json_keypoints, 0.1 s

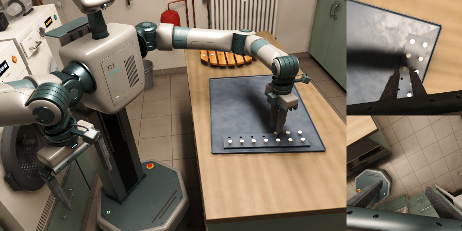R 403 -452 242, 0 0 -100, 0 -100 0, 128. L 700 185 63, -1 0 -100, 79 -61 -1, 28. Base. Camera 901 -672 791, -51 62 -60, 82 56 -12
{"right": {"points": [403.4, -452.7, 362.1, 403.1, -378.5, 242.3, 403.1, -526.5, 242.0]}, "left": {"points": [700.6, 184.6, 183.1, 718.6, 169.8, 63.0, 680.4, 199.5, 63.3]}, "base": [0.0, 0.0, 0.000]}

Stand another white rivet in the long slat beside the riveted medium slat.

{"right": {"points": [402.7, -451.7, 362.7, 402.5, -377.5, 242.8, 402.6, -525.5, 242.7]}, "left": {"points": [701.5, 184.1, 177.1, 720.5, 169.0, 57.2, 682.2, 198.7, 57.1]}, "base": [0.0, 0.1, -0.001]}
